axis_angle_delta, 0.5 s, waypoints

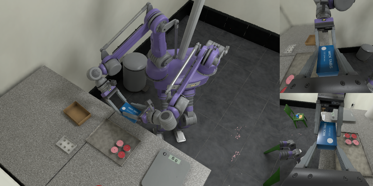R 300 -451 108, 54 54 -64, 71 -71 0, 58. L 325 -426 137, -64 -64 -42, -71 71 0, 59. Camera 1020 -533 1172, -60 14 -79, 17 98 4

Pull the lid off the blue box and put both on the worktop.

right position: 0.0 0.0 0.1; rotation: 0.71 -0.68 -0.17 0.3; gripper: 5.3
left position: 0.3 0.3 2.8; rotation: 0.75 -0.66 0.04 0.2; gripper: 5.3
